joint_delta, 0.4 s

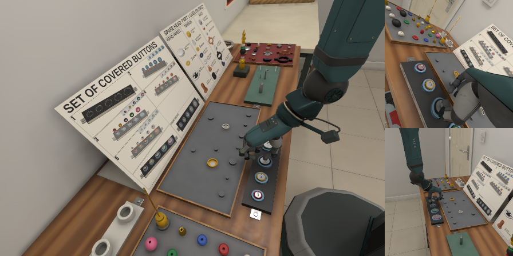R joints -42 47 129 -34 0, 380 312 31, 0 0 -100, 74 67 0, 9, tips 17 29 111, 18 62 108, 6 43 74. Torso joints 725. Camera 253 643 474, 55 -49 -68, -74 -67 -12

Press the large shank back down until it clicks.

R543478536486497498t500503496i500500500m500500500
